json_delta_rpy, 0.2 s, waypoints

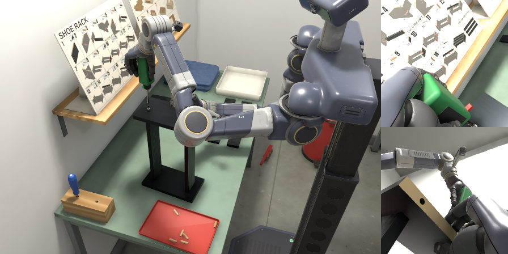R 498 38 370, 44 90 0, -1 0 100, 9, tips 14 33 124, 21 57 125, 2 58 125, -14 58 121, -29 57 109. L 596 86 533, -2 -8 -100, -87 50 -2, 35, tips 19 -22 124, 23 -74 126, 5 -71 125, -11 -63 121, -28 -68 109. Base. Camera 153 1005 1093, 23 -75 -62, -96 -30 0

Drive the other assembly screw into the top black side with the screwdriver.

{"right": {"position": {"x": 0.1, "y": 0.4, "z": -0.8}, "rotation": {"roll": 0.4, "pitch": 0.6, "yaw": 0.5}, "grip": 0.00, "thumb": {"thumb_x": 6.6, "thumb_y": 46.5, "thumb_z": -28.1}, "index": {"index_x": -1.7, "index_y": -25.9, "index_z": -14.0}, "middle": {"middle_x": 2.4, "middle_y": -15.5, "middle_z": -7.9}, "ring": {"ring_x": 1.2, "ring_y": -4.2, "ring_z": -1.3}, "little": {"little_x": 1.2, "little_y": -5.6, "little_z": -1.8}}, "left": {"position": {"x": 0.3, "y": 0.2, "z": -9.2}, "rotation": {"roll": -0.2, "pitch": 0.6, "yaw": -1.5}, "grip": 0.21, "thumb": {"thumb_x": -4.3, "thumb_y": -48.1, "thumb_z": -23.0}, "index": {"index_x": -2.9, "index_y": 33.5, "index_z": -12.9}, "middle": {"middle_x": 0.2, "middle_y": 14.0, "middle_z": -5.3}, "ring": {"ring_x": 0.6, "ring_y": 2.4, "ring_z": -0.7}, "little": {"little_x": 0.1, "little_y": 0.1, "little_z": 0.0}}, "base": {"forward": 0.1, "left": 0.1, "turn_left": 0.0}}
